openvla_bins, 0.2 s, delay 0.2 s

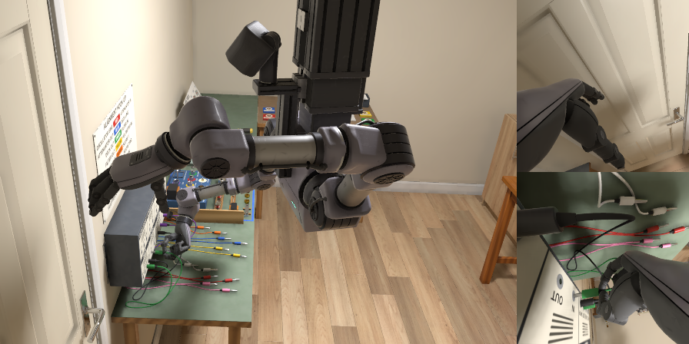R -354 308 1893, -57 43 -70, 40 89 22, 0, tips 15 38 108, 21 53 110, 5 45 63, -12 43 56, -28 40 51. L -228 56 911, -21 79 58, 98 14 16, 96, tips 15 12 123, 26 -105 124, 5 -106 125, -16 -106 122, -40 -102 103. Base. Camera 2103, 4 -88 -47

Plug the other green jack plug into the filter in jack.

124 127 127 128 128 128 0 128 128 128 128 128 128 128 128 128 128 128 128 128 128 128 128 128 128 128 128 128 255 128 128 128 128 128 128 128 128 128 128 128 128 128 128 128 128 128 128
